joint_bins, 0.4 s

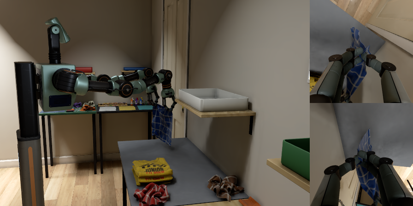R joints 74 -10 33 -1 -94 -156, 744 -116 1048, 22 7 -97, -95 26 -19, 0, tips 0 -10 144, 12 1 145, -12 1 147. L joints 76 -12 29 -1 -92 -155, 744 96 1048, 22 -7 -97, 95 24 19, 0, tips 0 8 146, 12 -4 146, -12 -5 147. Torso joints 722. Base. Camera -183 -1638 1413, 46 87 -18, 88 -47 1

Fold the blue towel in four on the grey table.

108 127 147 124 127 125 0 128 128 128 128 128 128 128 128 128 107 127 150 126 125 127 0 128 128 128 128 128 128 128 128 128 128 128 128 128
